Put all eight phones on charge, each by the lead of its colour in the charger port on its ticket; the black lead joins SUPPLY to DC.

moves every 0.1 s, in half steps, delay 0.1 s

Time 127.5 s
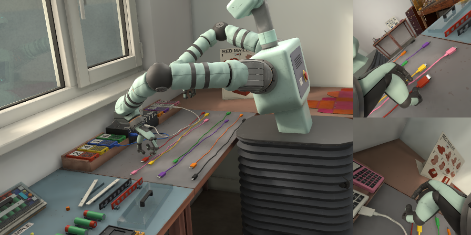C517 R507622718493600506567501574009t515524590i514555591m506536562e551542724 L461638583492599485410499543010t515476590i514444592m505464562e483558553

R561492519502536499500
R561492519503536501500
R559490518503536501500
R559490518503536501500
R559492518503538501500
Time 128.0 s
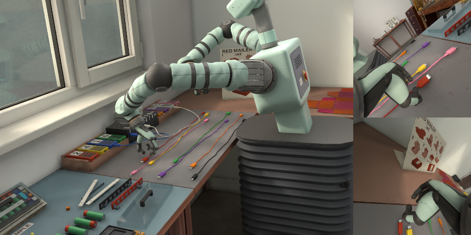C517 R523620723494599510588500547009t515524590i514555591m506536562e561541733 L461638583492599485410499543010t515476590i514444592m505464562e483558553

R559492518502536499500
R559492518502536499500
R559492518502536499500
R559490518504536499500
R559490518504536499500
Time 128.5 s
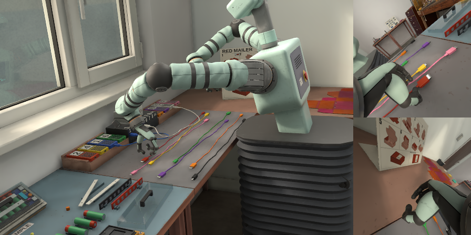C517 R539618728498599514599500514009t515524590i514555591m506536562e574541741 L461638583492599485410499543010t515476590i514444592m505464562e483558553

R559492518502536499500
R557492519502534499500
R552492516504532499500
R545492514504528499500
R530494509502518499500
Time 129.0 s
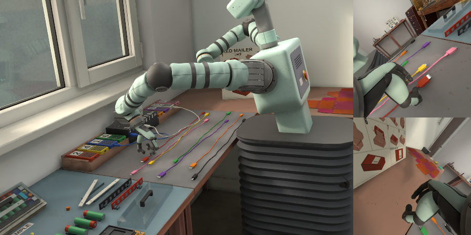C517 R554616734503599517598500481009t515524590i514555591m506536562e590542747 L461638583492599485410499543010t515476590i514444592m505464562e483558553

R514496504500508500500
R504496501
hold
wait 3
R501498497
hold
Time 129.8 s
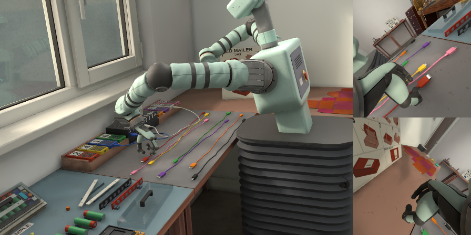C517 R557616735504598517597500476009t515524590i514555591m506536562e595542748 L461638583492599485410499543010t515476590i514444592m505464562e483558554

hold
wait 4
L502508499498498501500
L501520497
L501520497501498502500
L502514499
